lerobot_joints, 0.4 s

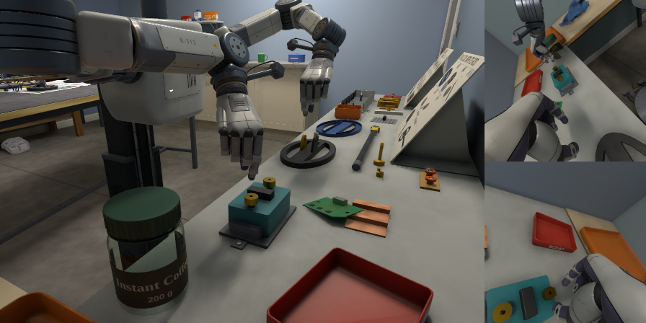R joints 101 52 -102 131 63 -104 122, 461 -241 134, 0 0 -100, 69 -73 0, 17, tips 15 24 124, 16 69 125, 6 44 75, -10 40 66, -21 39 60. L joints 126 47 -127 110 -40 47 127, 463 125 179, 0 0 -100, 0 100 0, 20, tips 15 -22 124, 15 -71 126, 6 -44 74, -10 -40 66, -22 -39 60. Torso joints 730. Camera 708 -724 354, -44 82 -35, 88 47 -1
{"right_j1.pos": 101.4, "right_j2.pos": 52.1, "right_j3.pos": -101.7, "right_j4.pos": 130.6, "right_j5.pos": 62.8, "right_j6.pos": -104.3, "right_j7.pos": 121.9, "right_grip.pos": 18, "right_thumb_x.pos": 15.4, "right_thumb_y.pos": 24.2, "right_thumb_z.pos": 124.0, "right_index_x.pos": 15.5, "right_index_y.pos": 69.1, "right_index_z.pos": 125.2, "right_middle_x.pos": 6.2, "right_middle_y.pos": 43.7, "right_middle_z.pos": 74.7, "right_ring_x.pos": -9.7, "right_ring_y.pos": 40.2, "right_ring_z.pos": 66.3, "right_little_x.pos": -21.5, "right_little_y.pos": 39.4, "right_little_z.pos": 59.9, "left_j1.pos": 125.8, "left_j2.pos": 47.0, "left_j3.pos": -127.0, "left_j4.pos": 110.0, "left_j5.pos": -40.4, "left_j6.pos": 47.4, "left_j7.pos": 127.2, "left_grip.pos": 21, "left_thumb_x.pos": 15.1, "left_thumb_y.pos": -22.2, "left_thumb_z.pos": 124.5, "left_index_x.pos": 15.1, "left_index_y.pos": -71.4, "left_index_z.pos": 125.5, "left_middle_x.pos": 6.2, "left_middle_y.pos": -43.8, "left_middle_z.pos": 74.4, "left_ring_x.pos": -10.3, "left_ring_y.pos": -40.3, "left_ring_z.pos": 66.4, "left_little_x.pos": -21.8, "left_little_y.pos": -38.8, "left_little_z.pos": 60.1, "t1.pos": 730.1}

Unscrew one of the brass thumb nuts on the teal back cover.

{"right_j1.pos": 100.0, "right_j2.pos": 52.1, "right_j3.pos": -102.5, "right_j4.pos": 130.0, "right_j5.pos": 61.0, "right_j6.pos": -103.3, "right_j7.pos": 122.0, "right_grip.pos": 20, "right_thumb_x.pos": 15.2, "right_thumb_y.pos": 23.2, "right_thumb_z.pos": 124.1, "right_index_x.pos": 15.3, "right_index_y.pos": 70.3, "right_index_z.pos": 125.3, "right_middle_x.pos": 6.1, "right_middle_y.pos": 43.7, "right_middle_z.pos": 75.0, "right_ring_x.pos": -9.8, "right_ring_y.pos": 40.3, "right_ring_z.pos": 66.6, "right_little_x.pos": -21.4, "right_little_y.pos": 39.5, "right_little_z.pos": 60.0, "left_j1.pos": 125.8, "left_j2.pos": 47.1, "left_j3.pos": -127.0, "left_j4.pos": 110.1, "left_j5.pos": -40.5, "left_j6.pos": 47.4, "left_j7.pos": 127.2, "left_grip.pos": 21, "left_thumb_x.pos": 15.2, "left_thumb_y.pos": -22.3, "left_thumb_z.pos": 124.5, "left_index_x.pos": 14.6, "left_index_y.pos": -71.7, "left_index_z.pos": 125.6, "left_middle_x.pos": 6.2, "left_middle_y.pos": -44.0, "left_middle_z.pos": 74.5, "left_ring_x.pos": -10.3, "left_ring_y.pos": -40.4, "left_ring_z.pos": 66.5, "left_little_x.pos": -20.7, "left_little_y.pos": -38.8, "left_little_z.pos": 59.7, "t1.pos": 730.1}
